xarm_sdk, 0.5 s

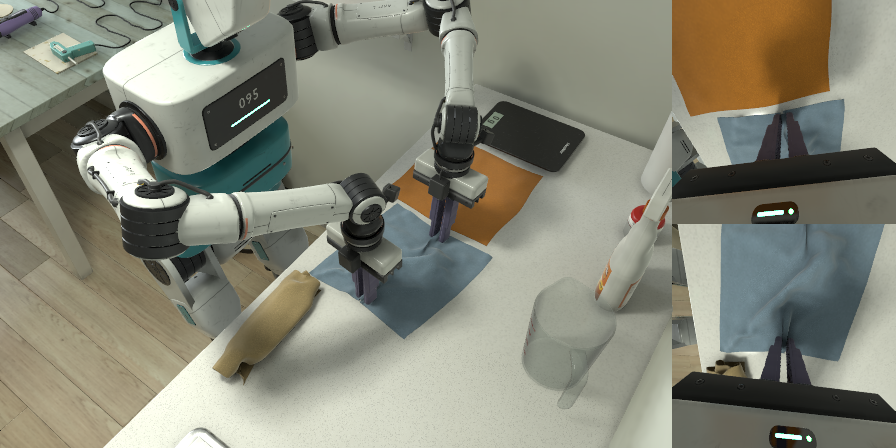R 465 -62 924, 0 7 -100, 100 -8 -1, 10. L 489 146 924, 1 -7 -100, 100 -3 1, 11. Base. Camera 864 -595 1837, -44 51 -74, 77 64 -3
right.set_servo_cartesian([464.8, -61.5, 924.2, -179.6, -3.8, 85.3])
right.set_gripper_position(64)
left.set_servo_cartesian([488.9, 146.0, 924.2, 179.6, 3.7, 88.3])
left.set_gripper_position(72)
base.move(0.0, 0.0, 0.0)

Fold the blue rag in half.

right.set_servo_cartesian([464.3, -61.7, 921.2, -179.5, -3.8, 85.1])
right.set_gripper_position(42)
left.set_servo_cartesian([489.0, 146.1, 922.2, 180.1, 3.9, 88.3])
left.set_gripper_position(39)
base.move(-0.1, 0.1, 0.0)
